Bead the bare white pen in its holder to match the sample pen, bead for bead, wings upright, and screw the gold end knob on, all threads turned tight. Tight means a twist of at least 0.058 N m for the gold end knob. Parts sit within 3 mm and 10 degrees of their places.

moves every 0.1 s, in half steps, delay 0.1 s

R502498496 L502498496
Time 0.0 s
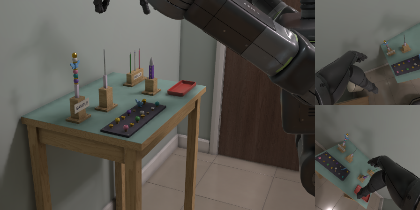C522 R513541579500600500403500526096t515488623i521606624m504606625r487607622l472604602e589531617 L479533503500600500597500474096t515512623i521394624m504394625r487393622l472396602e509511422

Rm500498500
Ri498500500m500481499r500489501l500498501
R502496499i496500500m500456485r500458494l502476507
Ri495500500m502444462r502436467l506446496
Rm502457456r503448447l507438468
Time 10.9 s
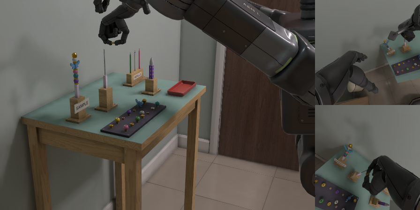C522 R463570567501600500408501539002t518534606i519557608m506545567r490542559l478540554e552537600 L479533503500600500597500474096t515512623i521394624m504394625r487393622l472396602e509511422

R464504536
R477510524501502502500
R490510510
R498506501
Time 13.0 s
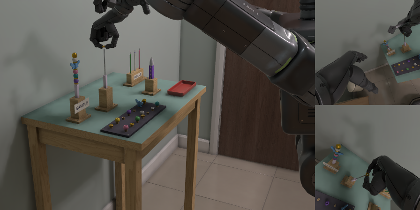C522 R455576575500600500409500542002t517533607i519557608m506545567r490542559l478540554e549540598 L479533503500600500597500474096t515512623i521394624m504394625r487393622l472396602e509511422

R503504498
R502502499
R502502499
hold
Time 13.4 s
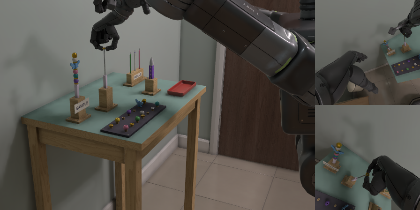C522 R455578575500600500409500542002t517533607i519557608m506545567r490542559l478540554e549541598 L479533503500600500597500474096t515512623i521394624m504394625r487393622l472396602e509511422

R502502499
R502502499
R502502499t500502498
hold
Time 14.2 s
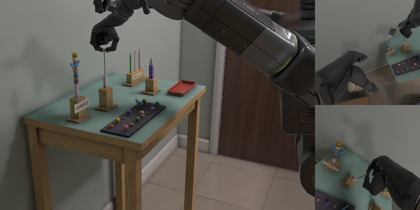C522 R455579575500600500409500542002t517534606i519557608m506545567r490542559l478540554e549542598 L479533503500600500597500474096t515512623i521394624m504394625r487393622l472396602e509511422

R502534499
R502542499
R500548497
R502542499
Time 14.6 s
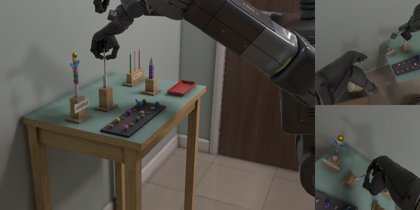C522 R455587575500600500409500542002t517534606i519557608m506545567r490542559l478540554e549545599 L479533503500600500597500474096t515512623i521394624m504394625r487393622l472396602e509511422

R502532499
R502520499
R503512498
hold
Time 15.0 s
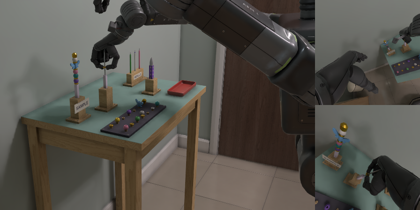C522 R455595575500600500409500542002t517534606i519557608m506545567r490542559l478540554e549548600 L479533503500600500597500474096t515512623i521394624m504394625r487393622l472396602e509511422

hold
hold
Rt500501500i500498499
Rt499500500i500499500
Rt500499500i500501500
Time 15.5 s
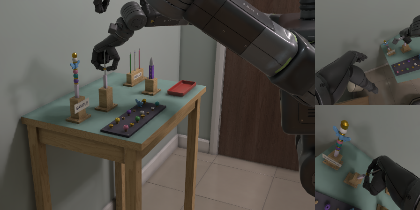C522 R455595575500600500409500542002t517534606i519557608m506545567r490542559l478540554e549549600 L479533503500600500597500474096t515512623i521394624m504394625r487393622l472396602e509511422

Rt500498500i500502500
Rt500497500i500502499
Rt500496501i500503500
Rt500493500i499508500m500499503r500500502l500500502
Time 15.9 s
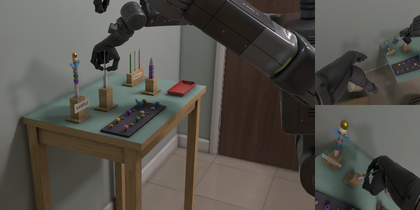C522 R455595575500600500409500542006t517531606i519559608m506545567r490542559l478540554e549549600 L479533503500600500597500474096t515512623i521394624m504394625r487393622l472396602e509511422

Rt500496500m500499505
Rm500500505
Ri499502500m500500504r500500502l500500502
Rm500500503
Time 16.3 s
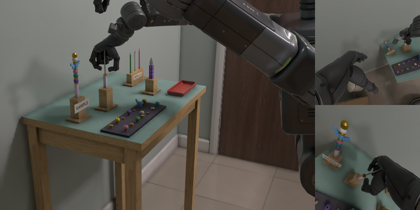C522 R455595575500600500409500542014t517526607i518567608m506544572r490542561l478540556e549549600 L479533503500600500597500474096t515512623i521394624m504394625r487393622l472396602e509511422

Rr500500502
R503498505r499500502l500500502
R508496514
R516492526r500500502
R521488532
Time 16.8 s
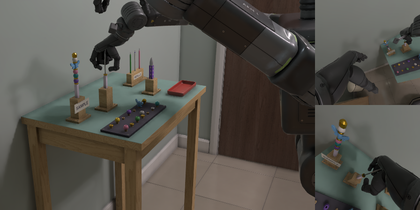C522 R456595576500600500409500542014t517526607i517567608m506544574r490541564l478540558e550549600 L479533503500600500597500474096t515512623i521394624m504394625r487393622l472396602e509511422

R529490526r500499501l501499501
R538494512r500499501
R549496492
R555496478
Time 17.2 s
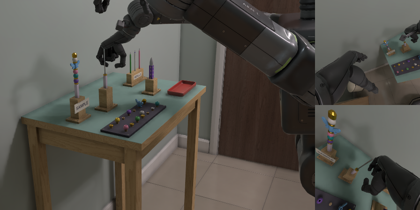C522 R462594581500600500409500542014t517526607i517567608m506544574r490541566l479539559e556549605 L479533503500600500597500474096t515512623i521394624m504394625r487393622l472396602e509511422

R560502464500504500500
R564512449500510500500
R552526435499518498500
R531540426500526497500
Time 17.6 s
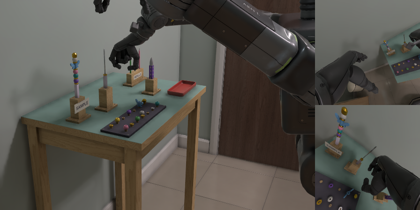C522 R474595575499600500410499545014t517526607i517567608m506544574r490540566l479539559e562549609 L479533503500600500597500474096t515512623i521394624m504394625r487393622l472396602e509511422

R511552423502530499500
R501560426500532500500
R498564440500530500500
R498564460500526500500
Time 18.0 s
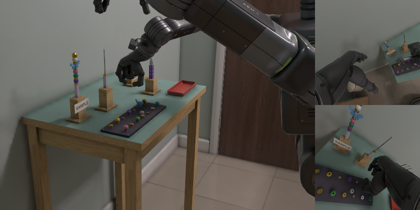C522 R478606560500600500422500562014t517526607i517567608m506544574r490540566l479539559e552553602 L479533503500600500597500474096t515512623i521394624m504394625r487393622l472396602e509511422

R500556476500520500500
R502544489
R502530496500504500500
R502516499
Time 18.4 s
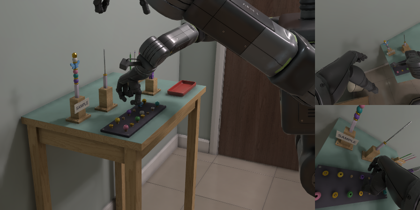C522 R477618554500600500431500573014t517526607i517567608m506544574r490540566l479539559e545559596 L479533503500600500597500474096t515512623i521394624m504394625r487393622l472396602e509511422

R500506497
hold
hold
hold
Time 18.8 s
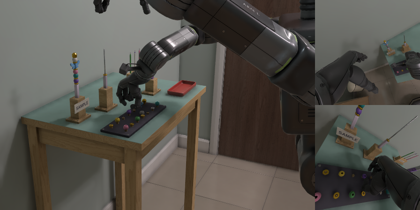C522 R477620553500600500432500573014t517526607i517567608m506544574r490540566l479539559e545560595 L479533503500600500597500474096t515512623i521394624m504394625r487393622l472396602e509511422

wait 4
R502504499
R503510500
R503516500
R503516500
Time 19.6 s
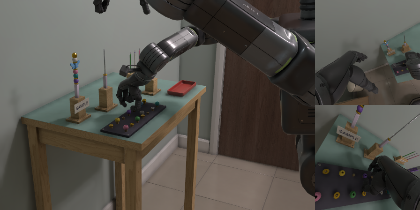C522 R477622553500600500432500573014t517526607i517567608m506544574r490540566l479539559e545561595 L479533503500600500597500474096t515512623i521394624m504394625r487393622l472396602e509511422

R502516499
R502514499
R502510499
R502504499
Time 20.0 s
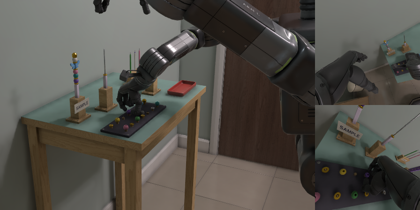C522 R477626554500600500432500573014t517526607i517567608m506544574r490540566l479539559e545563595 L479533503500600500597500474096t515512623i521394624m504394625r487393622l472396602e509511422

hold
R502498499
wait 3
Rt501505500i501495500
hold
Ri501495500
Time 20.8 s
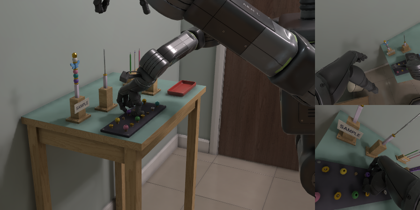C522 R477626553500600500432500573013t517527607i517567608m506544574r490540566l479539559e545563595 L479533503500600500597500474096t515512623i521394624m504394625r487393622l472396602e509511422

Rt500502500i500495500
Ri500495500
Rt500501500i501495500
Rt500499499i500499499
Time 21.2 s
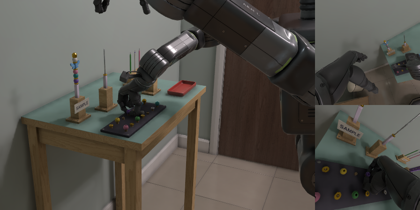C522 R477626553500600500432500573005t518532607i518560608m506544574r490540566l479539559e545563595 L479533503500600500597500474096t515512623i521394624m504394625r487393622l472396602e509511422

Rt500501498i500498498m500500499r500500499l500500499
Rt500502498i500498498m500500497r500500497l500500497
Rt500503499
Rm500500497r500500497
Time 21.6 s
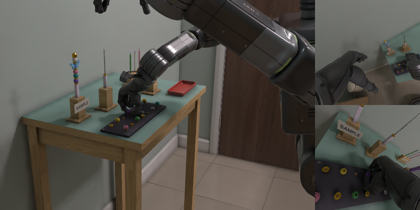C522 R477626553500600500432500573005t518532606i518559607m506544573r490540565l479539558e545563595 L479533503500600500597500474096t515512623i521394624m504394625r487393622l472396602e509511422

Ri500497500m500500497r500500497l501501498
Rm500500497l501501498
Rm500500497r500501498l500501498
hold
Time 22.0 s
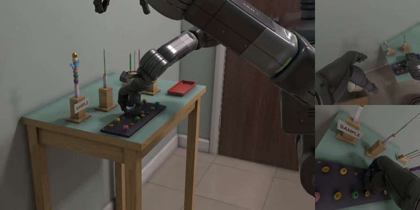C522 R477626553500600500432500573004t518533606i518559608m507544569r490540561l479540555e545563595 L479533503500600500597500474096t515512623i521394624m504394625r487393622l472396602e509511422

R502496499
R502492499i501496498m500500499r500501499l500500499
R502484499
R502476499
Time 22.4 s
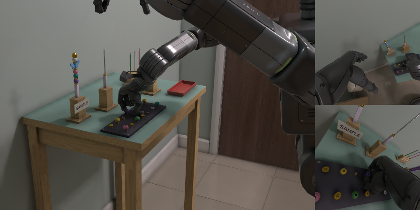C522 R477626553500600500432500573004t518533606i518559608m507544567r490541560l478540554e545563595 L479533503500600500597500474096t515512623i521394624m504394625r487393622l472396602e509511422

R502466499
R501452502
R498436504500496500500
R494422509500490500500
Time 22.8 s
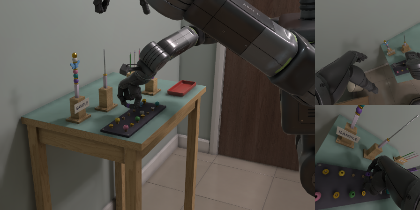C522 R477619554500600500432500573004t518533606i518559608m507544566r490542559l478540554e545560595 L479533503500600500597500474096t515512623i521394624m504394625r487393622l472396602e509511422

R492410516500484500500
R488400521500480500500
R486396522500480500500
R486396522500480500500
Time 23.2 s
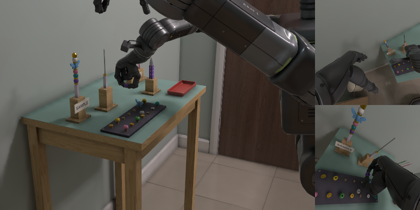C522 R475602557500600500424500566004t518533606i518559608m507544566r490542559l478540554e548551599 L479533503500600500597500474096t515512623i521394624m504394625r487393622l472396602e509511422

R485396523500480500500
R481396526500480500500
R471404531500480500500
R458420538500480500500
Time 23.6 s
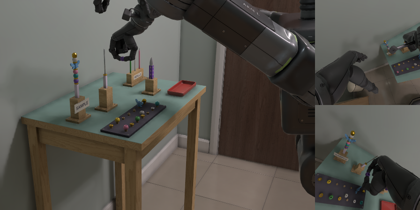C522 R471580562500600500416500554004t518533606i518559608m507544566r490542559l478540554e552542601 L479533503500600500597500474096t515512623i521394624m504394625r487393622l472396602e509511422

R449444542500482500500
R443470541501486502500
R451494535
R463508524501498502500
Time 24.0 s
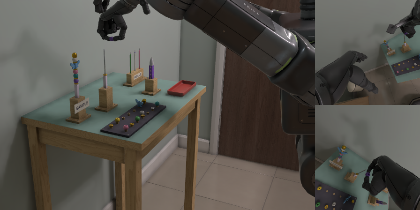C522 R461568570501600500410501543004t518533606i518559608m507544566r490542559l478540554e550538598 L479533503500600500597500474096t515512623i521394624m504394625r487393622l472396602e509511422

R479512515
R492510506
hold
hold
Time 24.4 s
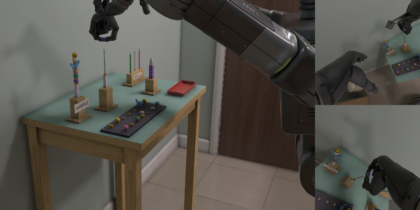C522 R455570574500600500409500542004t518533606i518559608m507544566r490542559l478540554e548539597 L479533503500600500597500474096t515512623i521394624m504394625r487393622l472396602e509511422

hold
hold
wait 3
Rt501501500i500496498
hold
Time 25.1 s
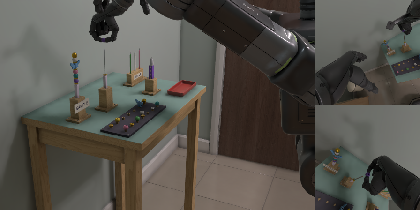C522 R455570574500600500409500542004t518533606i518559608m507544566r490542559l478540554e548539597 L479533503500600500597500474096t515512623i521394624m504394625r487393622l472396602e509511422

hold
R502500499
R502506496
R502510496
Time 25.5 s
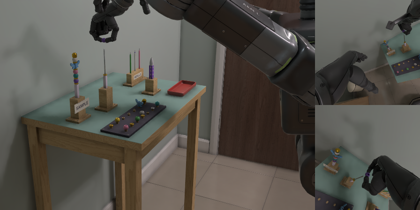C522 R455571574500600500409500542004t519532607i518558608m507544566r490542559l478540554e548539597 L479533503500600500597500474096t515512623i521394624m504394625r487393622l472396602e509511422

R502510499
R502508499
R502508499
R502508499
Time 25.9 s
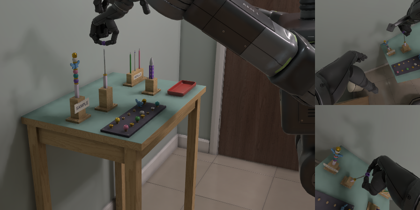C522 R455573574500600500409500542004t519532607i518558608m507544566r490542559l478540554e548540597 L479533503500600500597500474096t515512623i521394624m504394625r487393622l472396602e509511422

R502510499
R503508498
R503504498
R502502499
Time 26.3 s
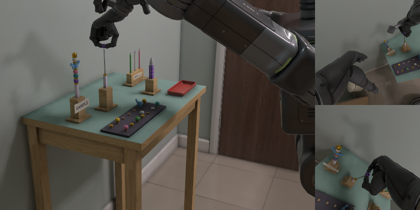C522 R455575574500600500409500542004t519532607i518558608m507544566r490542559l478540554e549542598 L479533503500600500597500474096t515512623i521394624m504394625r487393622l472396602e509511422

R502502499
R502502499
R502502499
R502502499
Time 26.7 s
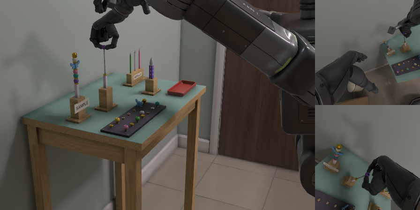C522 R455576574500600500409500542004t519532607i518558608m507544566r490542559l478540554e549542598 L479533503500600500597500474096t515512623i521394624m504394625r487393622l472396602e509511422

R502502499
hold
hold
hold
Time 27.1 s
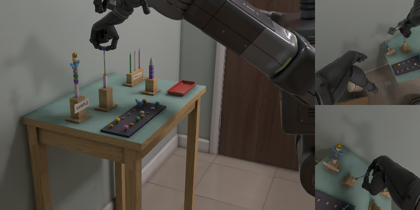C522 R455577574500600500409500542004t519532607i518558608m507544566r490542559l478540554e549542598 L479533503500600500597500474096t515512623i521394624m504394625r487393622l472396602e509511422

R503506498
R503516498
R502530499
R502540499
R502550499
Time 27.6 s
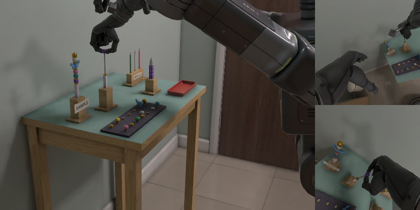C522 R455581574500600500409500542004t519532607i518558608m507544566r490542559l478540554e549544598 L479533503500600500597500474096t515512623i521394624m504394625r487393622l472396602e509511422

R502550499
R502546499t499502498i501497498
R502536499
R502524499
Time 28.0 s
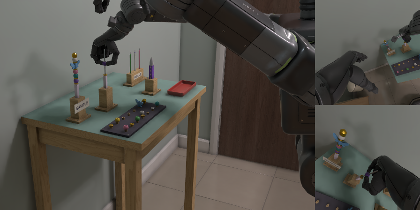C522 R455592574500600500409500542004t519532607i518558608m507544566r490542559l478540554e549549599 L479533503500600500597500474096t515512623i521394624m504394625r487393622l472396602e509511422

R503512498
R502504496
hold
hold
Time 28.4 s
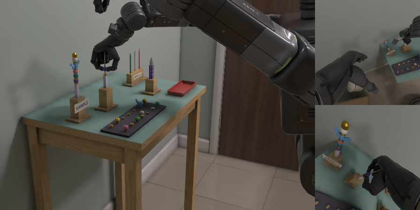C522 R455596574500600500409500542003t518533606i519559608m507544566r490542559l478540554e549551600 L479533503500600500597500474096t515512623i521394624m504394625r487393622l472396602e509511422

hold
Rt500501499i500498499
Rt501500500i500499500
Rt500499500i500501500
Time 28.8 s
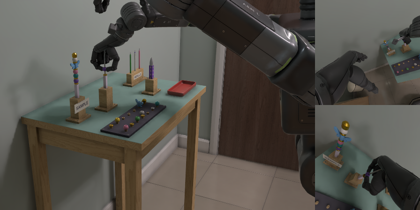C522 R455596574500600500409500542004t518533606i519559608m507544566r490542559l478540554e549551600 L479533503500600500597500474096t515512623i521394624m504394625r487393622l472396602e509511422

Rt500498500i500502500
Rt500497501i500502500
Rt500496501i500503500
Rt499494501i499507500m500500503r500500502l500500502
